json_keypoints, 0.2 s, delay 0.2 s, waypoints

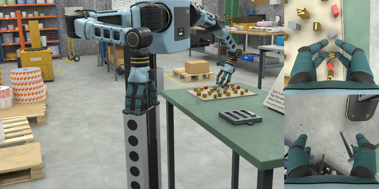R 150 -480 1071, 0 0 -100, 0 100 0, 112, tips 19 -66 131, 19 66 131, -19 66 131, -19 -66 131. L 129 661 895, -33 -27 -90, -62 78 -1, 15, tips 19 16 131, 19 -15 131, -19 -17 132, -19 17 132. Base. Camera 627 -1361 1369, -46 85 -25, 88 46 -4
{"right": {"points": [150.5, -480.3, 1191.1, 150.3, -546.3, 1071.2, 150.3, -414.6, 1071.0], "thumb": [18.6, -65.9, 131.1], "index": [18.6, 65.8, 131.2], "middle": [-18.6, 65.7, 131.2], "ring": [-18.6, -65.8, 131.2]}, "left": {"points": [169.1, 693.2, 1003.5, 118.5, 674.3, 895.0, 140.2, 647.2, 895.1], "thumb": [18.6, 15.8, 131.0], "index": [18.6, -15.2, 130.8], "middle": [-18.6, -16.9, 132.0], "ring": [-18.6, 17.4, 131.9]}, "base": [0.0, 0.0, 0.000]}

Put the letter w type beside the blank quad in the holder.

{"right": {"points": [150.5, -480.7, 1191.0, 150.3, -546.6, 1071.0, 150.3, -414.9, 1071.0], "thumb": [18.6, -65.8, 131.2], "index": [18.6, 65.7, 131.2], "ring": [-18.6, -65.7, 131.2]}, "left": {"points": [175.8, 679.7, 1039.6, 124.5, 661.9, 931.1, 146.3, 633.7, 931.2], "thumb": [18.6, 16.0, 130.9], "index": [18.6, -15.7, 130.6], "middle": [-18.6, -12.8, 130.0], "ring": [-18.6, 13.0, 130.4]}, "base": [-0.6, -0.3, 0.000]}
